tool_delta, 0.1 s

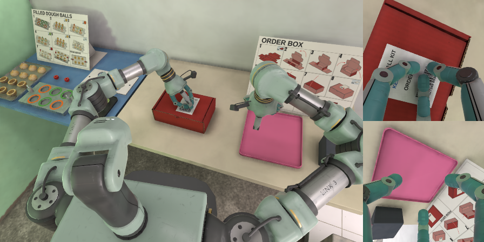R 222 614 535, 13 94 32, 36 -34 87, 69, tips 0 -43 147, 37 21 147, -37 21 146. L -26 702 692, 46 87 -19, 40 -39 -83, 12, tips 0 15 146, 13 -7 147, -10 -6 145. Base. Camera 1593, -6 76 65, 100 8 0

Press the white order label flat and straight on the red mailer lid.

R500500500500500500501t500500500i500500500m500500500 L501508489500500500502t500500500i500500500m498495502 B500500500
